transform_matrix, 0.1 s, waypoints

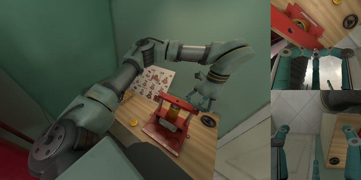R 399 -289 190, 0 0 -100, 37 93 0, 142, tips 0 -82 147, 71 41 147, -71 41 147. L 493 40 262, -1 0 -100, 97 -26 -1, 19, tips 0 18 132, 15 -9 132, -15 -9 132. Base. Head 44 39. Camera 88 57 595, 56 53 -64, 69 -72 0
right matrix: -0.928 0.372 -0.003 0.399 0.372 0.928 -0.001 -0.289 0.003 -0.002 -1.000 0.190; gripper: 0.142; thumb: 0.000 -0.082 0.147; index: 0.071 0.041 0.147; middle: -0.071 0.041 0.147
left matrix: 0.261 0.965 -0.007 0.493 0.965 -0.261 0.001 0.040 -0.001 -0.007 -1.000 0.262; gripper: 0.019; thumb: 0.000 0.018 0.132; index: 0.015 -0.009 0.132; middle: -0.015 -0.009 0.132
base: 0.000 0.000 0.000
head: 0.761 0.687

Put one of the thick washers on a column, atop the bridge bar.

right matrix: -0.930 0.367 -0.004 0.399 0.367 0.930 0.000 -0.289 0.004 -0.002 -1.000 0.190
left matrix: 0.262 0.965 0.001 0.493 0.965 -0.262 0.006 0.040 0.006 -0.001 -1.000 0.250; gripper: 0.005; thumb: 0.000 0.014 0.130; index: 0.008 -0.004 0.127; middle: -0.010 -0.006 0.128
base: 0.000 0.000 0.001
head: 0.750 0.689
